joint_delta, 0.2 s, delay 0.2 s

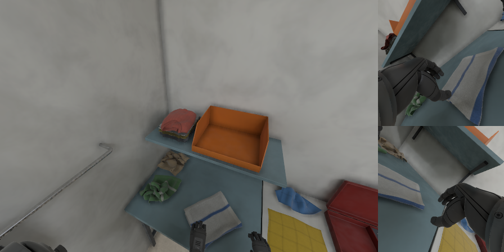R joints -22 11 -12 95 -14 -4 19, 408 -150 884, 49 10 -86, 84 19 51, 40, tips 12 13 104, 18 65 105, 3 66 105, -11 66 102, -23 68 92. L joints -12 12 -49 90 -75 -55 95, 372 58 882, 50 8 -86, -86 -12 -50, 39, tips 13 -14 104, 18 -65 105, 3 -65 105, -11 -66 102, -23 -68 92. Torso joints 940. Base. Head 20 34. Camera 132 32 1629, 77 28 -57, 34 -94 0

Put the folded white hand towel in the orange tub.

R500502500499501501501501t500500500i500500500m500500500r500500500l500499500 L501498499499499499499501t500500500i500500500m500501500r500501500l500501500 B509556421 E499500
